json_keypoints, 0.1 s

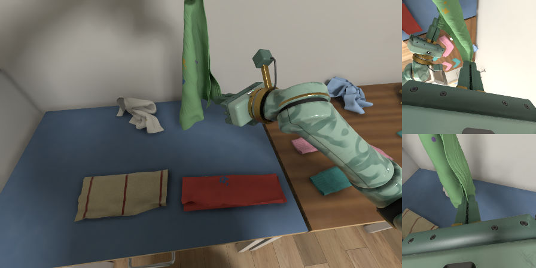R 524 -47 983, 68 55 -49, 63 -77 1, 2. L 556 16 1200, 31 -62 -72, 87 -13 48, 2. Base. Head 0 52. Camera 172 0 1292, 62 0 -79, 0 -100 0
{"right": {"points": [442.6, -113.2, 1041.8, 517.0, -38.5, 983.4, 530.9, -55.5, 983.6]}, "left": {"points": [518.7, 90.6, 1286.7, 565.4, 14.6, 1205.8, 546.4, 17.4, 1195.1]}, "base": [0.0, 0.0, 0.000], "head": [0.002, 0.907]}

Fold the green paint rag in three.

{"right": {"points": [451.4, -123.4, 1047.3, 520.1, -45.9, 985.5, 536.3, -63.6, 985.9]}, "left": {"points": [519.9, 90.4, 1285.7, 566.3, 15.0, 1203.8, 547.0, 20.9, 1191.0]}, "base": [0.0, 0.1, 0.000], "head": [0.002, 0.908]}
